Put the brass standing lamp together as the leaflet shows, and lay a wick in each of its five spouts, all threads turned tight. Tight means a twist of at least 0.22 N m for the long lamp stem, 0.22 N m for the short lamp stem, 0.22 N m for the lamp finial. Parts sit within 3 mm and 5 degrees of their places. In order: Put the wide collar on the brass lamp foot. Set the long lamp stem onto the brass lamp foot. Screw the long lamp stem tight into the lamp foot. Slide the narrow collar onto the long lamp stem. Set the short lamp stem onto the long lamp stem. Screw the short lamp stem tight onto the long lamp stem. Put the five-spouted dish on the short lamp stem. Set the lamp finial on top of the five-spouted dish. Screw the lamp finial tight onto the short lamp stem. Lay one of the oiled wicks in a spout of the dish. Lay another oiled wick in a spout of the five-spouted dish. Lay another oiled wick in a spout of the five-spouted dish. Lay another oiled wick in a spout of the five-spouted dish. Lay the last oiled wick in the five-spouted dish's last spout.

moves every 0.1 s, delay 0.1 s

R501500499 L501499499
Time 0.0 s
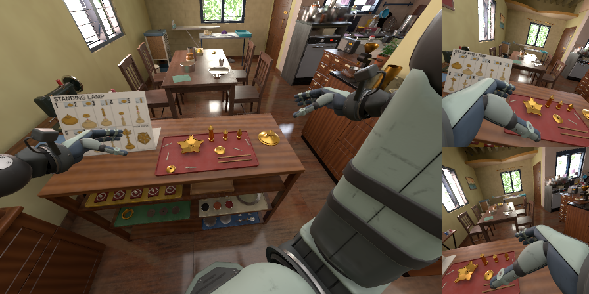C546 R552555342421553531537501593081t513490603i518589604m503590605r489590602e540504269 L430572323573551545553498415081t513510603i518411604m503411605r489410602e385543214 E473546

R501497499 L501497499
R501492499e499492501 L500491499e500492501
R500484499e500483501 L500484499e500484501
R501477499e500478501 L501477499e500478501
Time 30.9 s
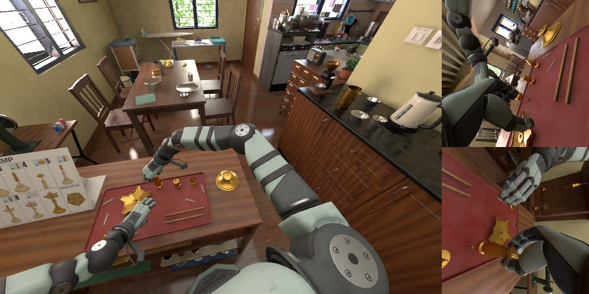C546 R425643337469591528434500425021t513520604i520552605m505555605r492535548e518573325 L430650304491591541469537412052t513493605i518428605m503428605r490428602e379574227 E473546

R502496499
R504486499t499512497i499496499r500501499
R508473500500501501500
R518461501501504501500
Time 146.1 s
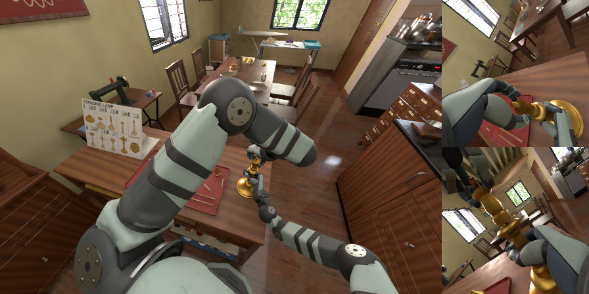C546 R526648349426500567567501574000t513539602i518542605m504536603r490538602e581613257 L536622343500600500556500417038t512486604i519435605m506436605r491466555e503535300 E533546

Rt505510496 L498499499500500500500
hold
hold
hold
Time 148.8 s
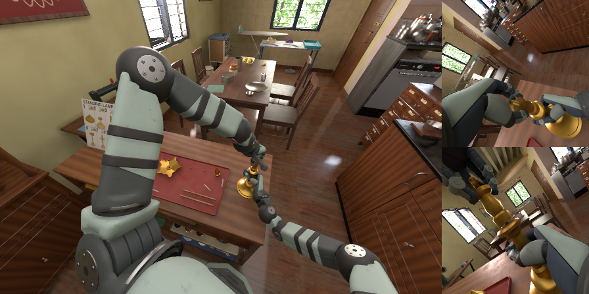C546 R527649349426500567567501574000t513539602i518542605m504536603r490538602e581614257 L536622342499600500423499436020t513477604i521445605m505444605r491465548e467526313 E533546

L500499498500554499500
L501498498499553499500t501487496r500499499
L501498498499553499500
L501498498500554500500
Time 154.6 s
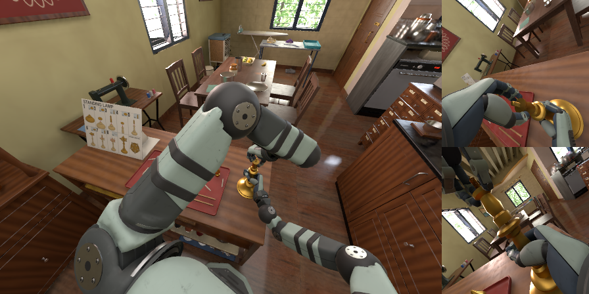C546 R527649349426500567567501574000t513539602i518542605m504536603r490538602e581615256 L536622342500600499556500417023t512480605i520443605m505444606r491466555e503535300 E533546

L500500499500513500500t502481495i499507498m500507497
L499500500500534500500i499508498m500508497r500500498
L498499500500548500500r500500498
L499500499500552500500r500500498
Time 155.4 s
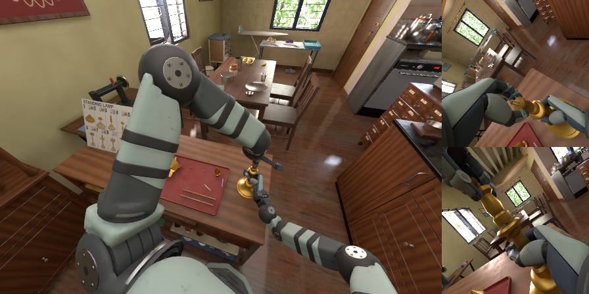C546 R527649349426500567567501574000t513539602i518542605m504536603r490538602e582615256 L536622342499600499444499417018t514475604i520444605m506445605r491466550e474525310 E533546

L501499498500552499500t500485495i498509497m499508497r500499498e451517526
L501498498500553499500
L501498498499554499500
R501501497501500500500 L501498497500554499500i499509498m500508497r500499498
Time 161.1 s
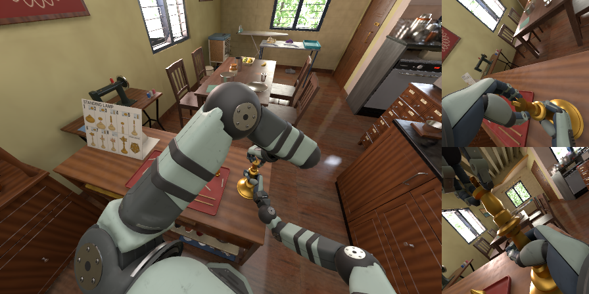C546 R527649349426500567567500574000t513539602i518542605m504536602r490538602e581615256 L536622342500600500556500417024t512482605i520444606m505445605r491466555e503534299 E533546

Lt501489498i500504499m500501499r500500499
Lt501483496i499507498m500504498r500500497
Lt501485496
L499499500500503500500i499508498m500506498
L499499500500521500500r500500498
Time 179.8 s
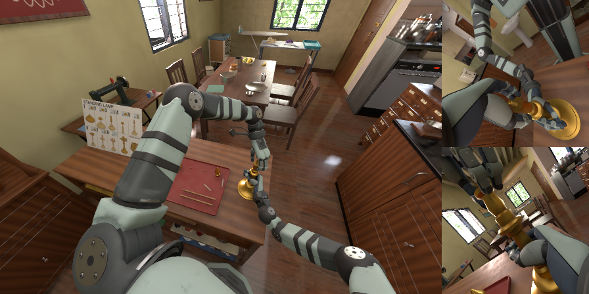C546 R527649349426500567567500574000t512540601i518543606m504537603r490538602e581615256 L537623341500600500459500591038t513486605i520435605m505435605r491466555e478545324 E533546

L501496498
Ri499485493 L502494497t500498500i499502500m500501500
Lt500494500i499505500m500505500
L501498498
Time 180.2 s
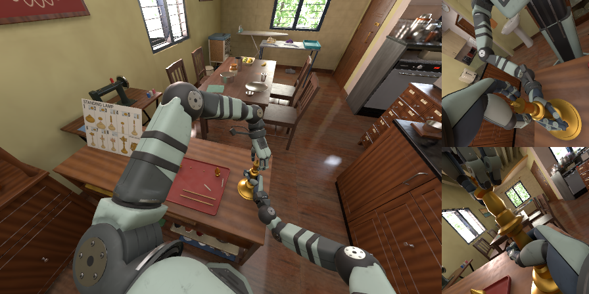C546 R527649349426500567567500574000t512540602i517543606m504537603r490538602e581615256 L537622341500600500459500591035t513484605i520437605m505437605r491466555e478544324 E533546

Lt499495500i500505500m500505500
Lt499495500i500505500m500505500
Lt500499499i500505500m500505500
Li500505500m500505500
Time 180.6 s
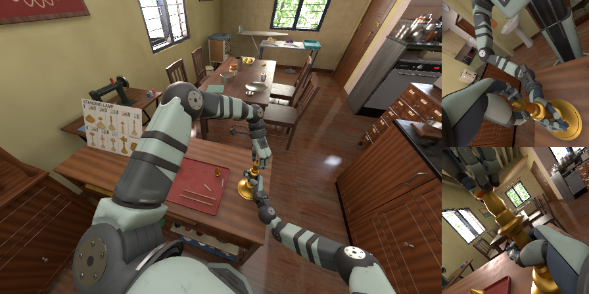C546 R527649349426500567567500574000t512540602i517543606m504537603r490538602e581615256 L537622341500600500459500591025t513480605i520443605m505443605r491466555e478544324 E533546

Li501500500m500505500
Lt500491499i500503499m500502499
Lt501479494i499508497m500506496r500500498
Lt503469488i498514495m500512494
Lt503468487i498515495m499514494r500500498
L500499498500501500500i498516495m499514494r500500498
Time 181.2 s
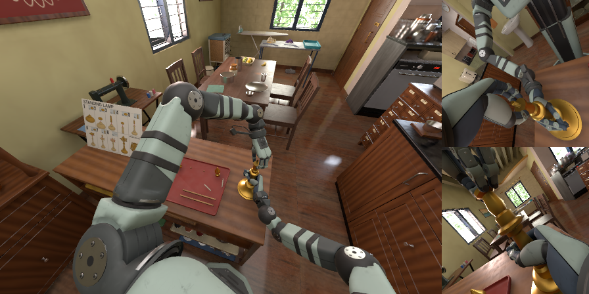C546 R527649349426500567567500574000t512540602i517543606m504537603r490538602e581615256 L537622341500600500459500591020t513478604i520445605m506445605r491466553e478544324 E533546

L500499498500507500500r500500498
L501500498500514500500r500500498
L501500498500517500500r500500498
L500500498500518501500
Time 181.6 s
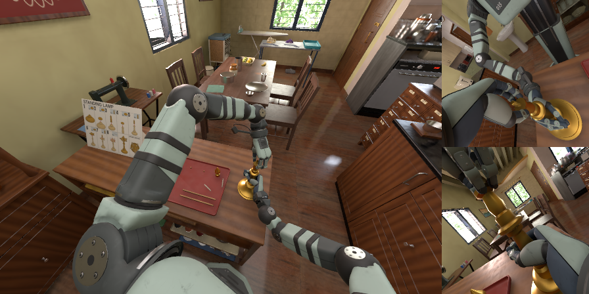C546 R527649349426500567567500574000t512540602i517543606m504537603r490538602e581615256 L537622341501600500471500596020t514478604i521445605m504446604r491466551e480546324 E533546

L500500498500518501500r500499498
L500501498500518500500
L499501498500518500500
L499501498500518500500t497470487i497517494m500511495r500499498
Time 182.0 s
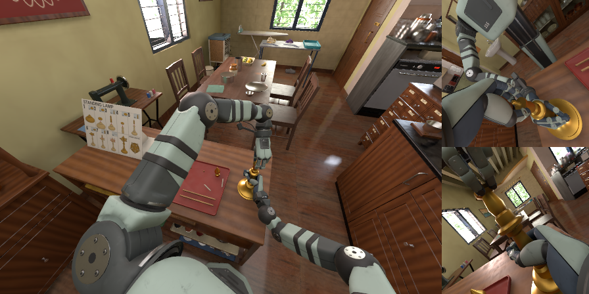C546 R527649349426500567567500574000t512540602i517543606m504537603r490538602e581615256 L538622341500600500500500600019t518478604i521444605m504448604r491465549e487550323 E533546

L499501499500518500500
L499501499500516500500
L499501499500510500500t494470487
hold
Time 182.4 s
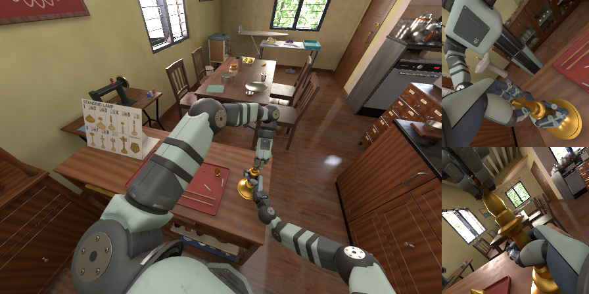C546 R527649349426500567567500574000t512540602i517543606m504537603r490538602e581615256 L538622341500600500520500598018t519476604i521444606m503448604r491464547e491553322 E533546

hold
L499500498500501500500t495478492i497513495m501508497
Lt497492498i499505499m501503499
Lt500501500i500499500m500499500
hold
Lt499500500i500499500m500499500
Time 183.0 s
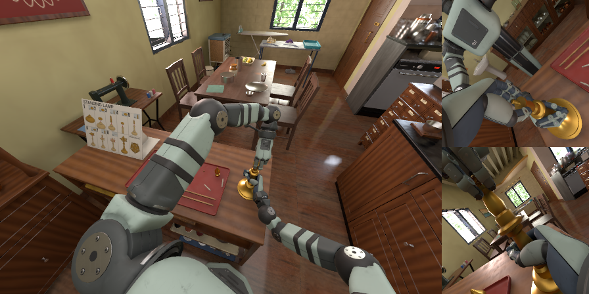C546 R527649349426500567567500574000t512540602i517543606m504537603r490538602e581615256 L537623341500600500522500598022t520479604i521442606m503447604r491464547e492553321 E533546

Lt499500500m500499500
Lt499502500i500497500m500497500
Lt497506500i500494500m500492500r500501502
Lt494509500i499493500m501489501r500501504
Lt495506501i499496500m502493501r500501504
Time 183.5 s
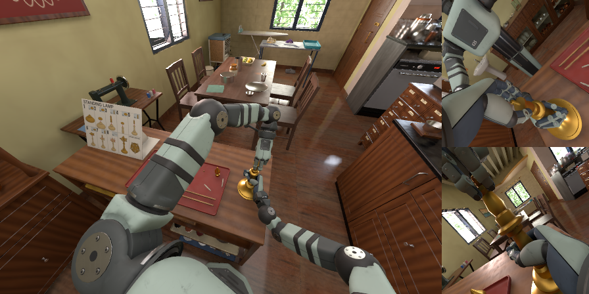C546 R527649349426500567567500574000t512540602i517543606m504537603r490538602e581615256 L537623341500600500522500598030t518482604i521438606m503441604r491465548e492553321 E533546

Lt496502500r500501505
Lr500501504
Lr500501503
Lr500500502
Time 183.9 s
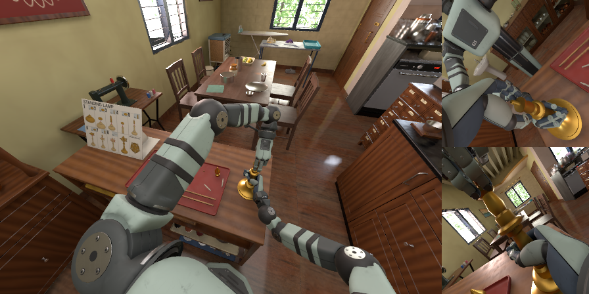C546 R527649349426500567567500574000t512540602i517543606m504537603r490538602e581615256 L537623341500600500522500598038t513486604i520435606m505436605r491466554e492553321 E533546

hold
hold
L499499499500489500500
L499499499500478500500
L498498499500473500500
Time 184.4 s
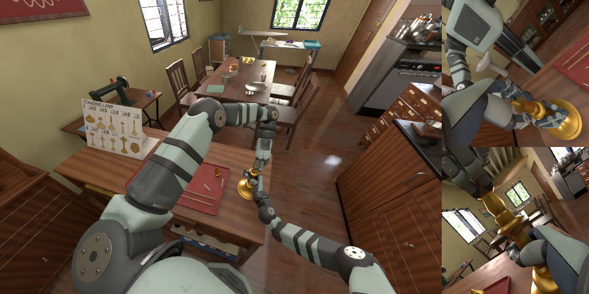C546 R527649349426500567567500574000t512540602i517543606m504537603r490538602e581615256 L537623341500600500511500599038t513486604i520435606m505436605r491466555e490552322 E533546

L498499498500474500500
L499499498500484500500
L500499498500494500500
hold
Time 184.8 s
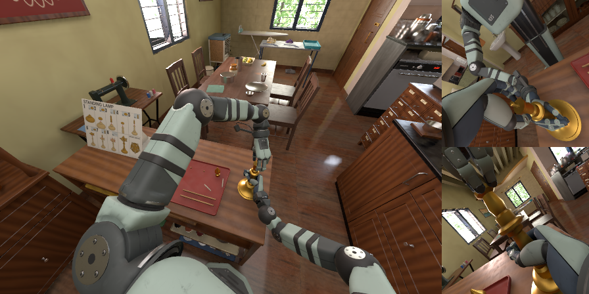C546 R527649349426500567567500574000t512540602i517543606m504537603r490538602e581615256 L537622341500600500482500598038t513486604i520435606m505436605r491466555e483548323 E533546

Lt499499500i500503499m500502500
Lt499495500i500507499m500505500
Li500506500
Lt500496500i500504500m500505500
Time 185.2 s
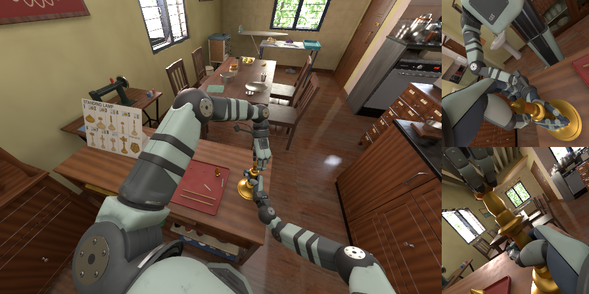C546 R527649349426500567567500574000t512540602i517543606m504537603r490538602e581615256 L537622341500600500482500598032t512484604i520440605m505439605r491466555e483548323 E533546

Lt500496500i500504500m500505500
Li500505500m500505500
Lt500501500m500505500
Lt500499500i499500500m500501500
Lt501487497i499505498m500505498r500500499
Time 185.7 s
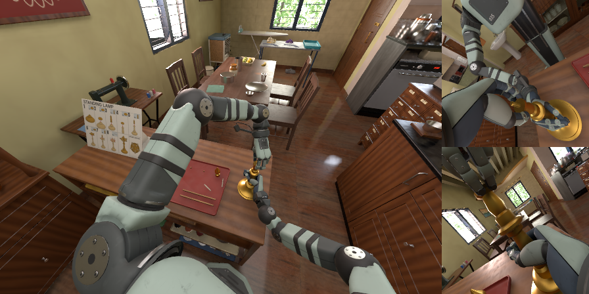C546 R527649349426500567567500574000t512540602i517543606m504537603r490538602e581615256 L537622341500600500482500598024t512481604i520444605m505445606r491466555e483548323 E533546

Lt503474492i498510496m500510495r500500497
L500500499500501500500t504468487i498515495m499514493
L500499499500508500500t504470488
L500499498500516500500t504470488i498516495m500515494r500500498
L500499498500520500500r500500498
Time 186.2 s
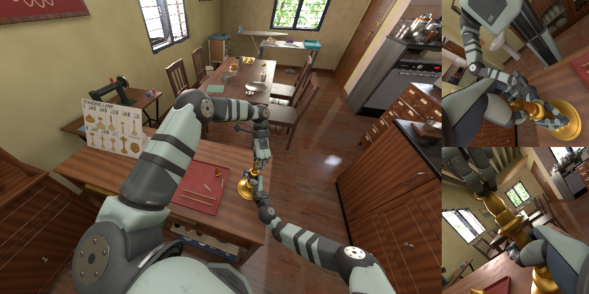C546 R527649349426500567567500574000t512540602i517543606m504537603r490538602e581615256 L537623341500600500486500599019t513477604i520445605m504446605r491466553e484548323 E533546

L500498498500520500500t502471488i498516494m500514494r500500498
L500497498500520500500r500499498e517507494
L499497497501521500500
L500497497501521500500t498474488r500499498
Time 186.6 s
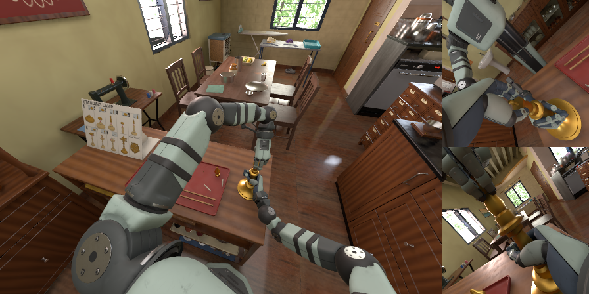C546 R527649348426500567567500574000t512540602i517543606m504537603r490538602e581615256 L537623341500600500515500599015t516475604i520447605m504449604r491466550e490552321 E533546

L500497498500519501500
L499497498500512501500
Lt494474488m501509495r500499498
hold
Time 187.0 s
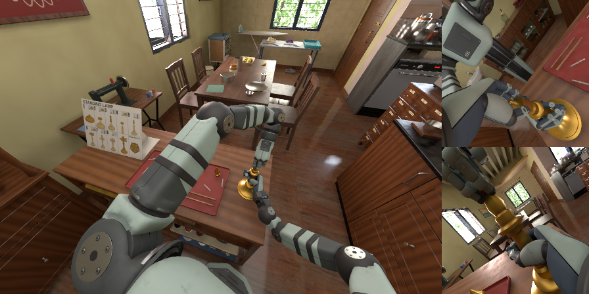C546 R526649348426500567567500574000t512540602i517543606m504537603r490538602e581615256 L537624341500600500539500592013t519474603i520447605m504450604r491465548e495553319 E533546

Lt492474488
Lt494480493i499511496m500507497
Lt497493498i500504499m500503499
Lt501500500i500499500m500499500r500500501
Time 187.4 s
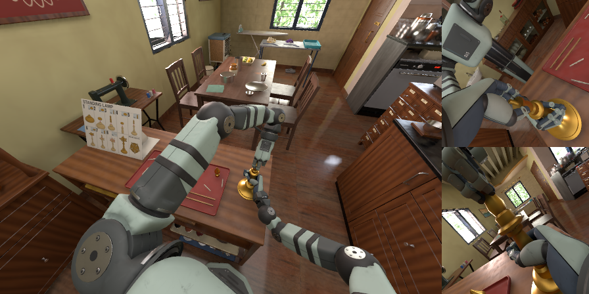C546 R527649348426500567567500574000t512540602i517543606m504537603r490538602e581615256 L537624341500600500539500592014t519475604i520447605m504450604r491464547e495553319 E533546

Lt500501500
Li499499500
Lt500500499m500500499
Lt500501499i500497500m500498499
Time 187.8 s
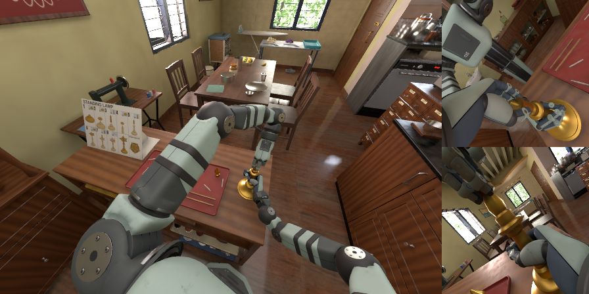C546 R527649348426500567567500574000t512540602i517543606m504537603r490538602e581615256 L537623341500600500540500592019t519478604i520445605m504448604r491464547e496553319 E533546

Lt498506500i500493500m500491500r500501502
Lt495509501i500489500m501487501r500502505
L500499498t494508501i500493500m501489501r500502506
Lt496504500i500497500m501495500
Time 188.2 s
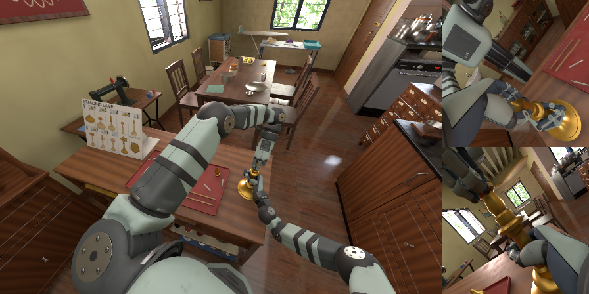C546 R527649349426500567567500574000t512540602i517543606m504537603r490538602e581615256 L537623341500600500540500592035t516484604i520436605m504437605r491466551e496553319 E533546

Lt498500500m501500500r500500503
hold
hold
L500499498500489499500t499500500
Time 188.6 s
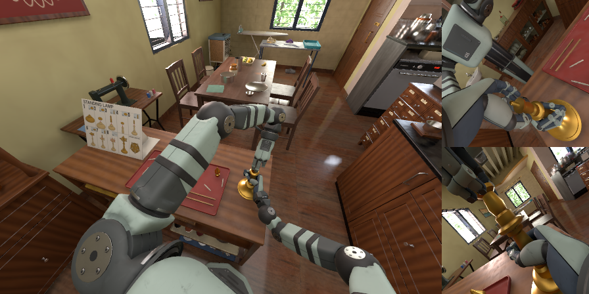C546 R527649349426500567567500574000t512540602i517543606m504537603r490538602e581615256 L537623341500600500540500592038t513486604i520435605m505436605r491466555e496553319 E533546

L500499498500478499500
L499498499500473500500
L499498499500475500500
L499498498500484500500
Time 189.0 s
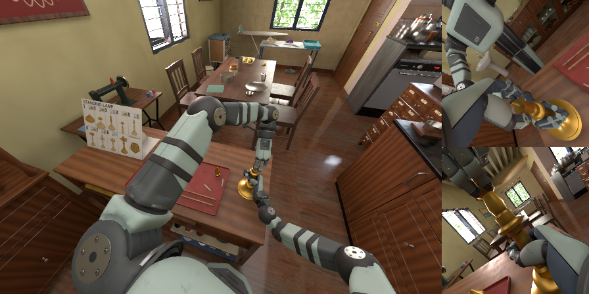C546 R527649349426500567567500574000t512540602i517543606m504537603r490538602e581615256 L537623341500600500507500600038t513486604i520435605m505436605r491466555e489550322 E533546

hold
hold
Lt500499500i500501500m500501500
Lt500495500i500505500m500504500
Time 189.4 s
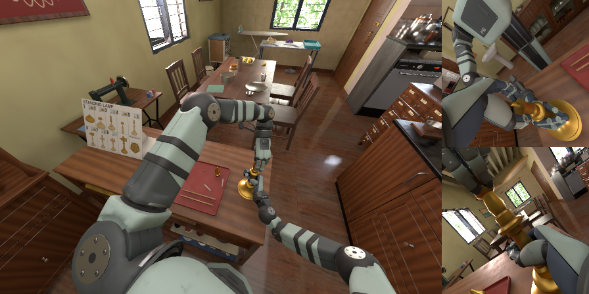C546 R527649349426500567567500574000t512540602i517543606m504537603r490538602e581615256 L537622341500600500501500600038t513486604i520435605m505436605r491466555e487549322 E533546

Lm500504500
Lt500496500i500505500m500504500
Lt500496500i500505500m500504500
Li500504500m500504500
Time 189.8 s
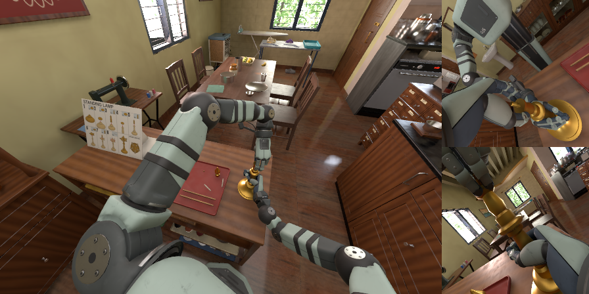C546 R527649349426500567567500574000t512540602i517543606m504537603r490538602e581615256 L537622341500600500501500600028t513481604i520441605m505441605r491466555e487549322 E533546

Lt500501500i500505500m500504500
Li500505500m500504500
Li500501500m500504500
Lt500499500i500501500m499500500
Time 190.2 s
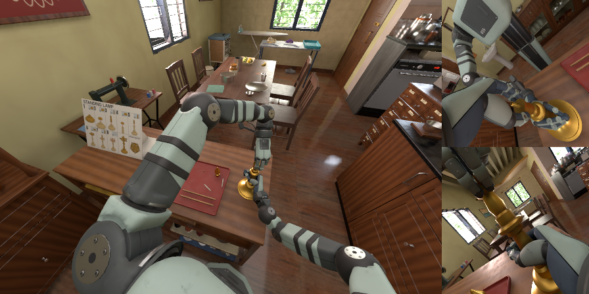C546 R527649349426500567567500574000t512540602i517543606m504537603r490538602e581615256 L537622341500600500502500600025t513482604i520445606m505445605r491466555e487549322 E533546

Lt501487497i499506498m500505498
Lt502475492i498512496m500510495r500500498
L500500499500501500500t503468488i498516494m500514493
L500499499500508500500t503470488i498516494r500500498
L500499498500516500500i498517494m499515494r500500498
L500498497500520500500r500500498
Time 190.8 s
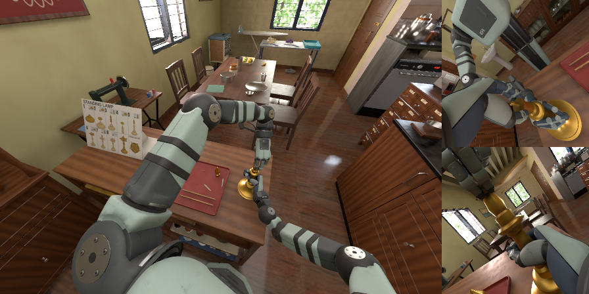C546 R527649349426500567567500574000t512540602i517543606m504537603r490538602e581615256 L537623341500600500506500600018t513477604i520447605m506446604r491466553e488550322 E533546

L500497497500520500500t502473489r500500498
L500496497500520500500
L500497498501520500500t499473489r500499498
L500497498501521500500
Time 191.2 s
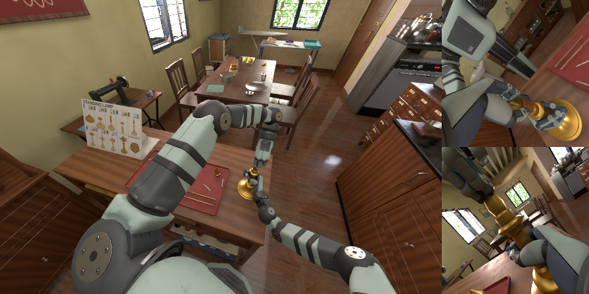C546 R527649348426500567567500574000t512540602i517543606m504537603r490538602e581615256 L537623340500600500537500593015t518476604i520448605m506449604r491466551e495554319 E533546

L499497498500520500500t495473489m499510495r500499498
L499497498500512501500
Lt493474489r500499498
L499497498500501500500
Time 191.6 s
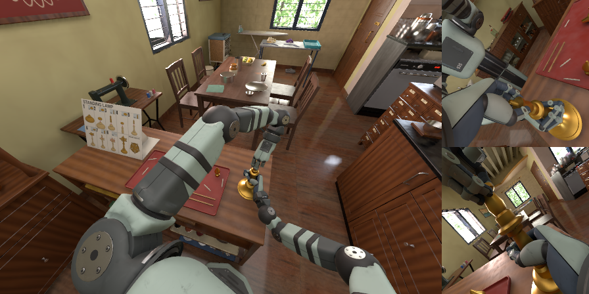C546 R527649348426500567567500574000t512540602i517543606m504537603r490538602e581615256 L537624340500600500556500583014t519475604i520448605m505450604r491465548e498555317 E533546

hold
Lt495480493i498511496m500507497
Lt498493498i499504499m500502499
Lt500501500i500499500m500499500
hold
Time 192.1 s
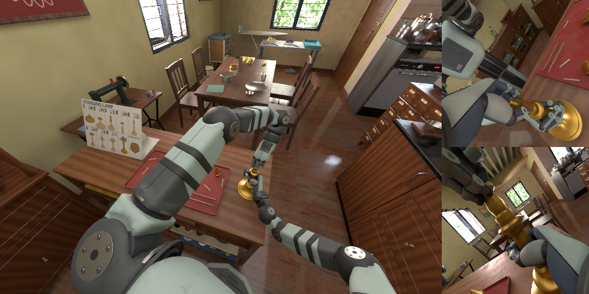C546 R527649348426500567567500574000t512540602i517543606m504537603r490538602e581615256 L537624341500600499556501583016t519476604i520446605m504450604r491464547e499555317 E533546

Lt500501500m500499500
Li500500499m500499500
Lt500502500i500498500m500497500
L499498498t498506500i500493500m500492500r500501503
Lt495510500i500489500m501487500r500502505
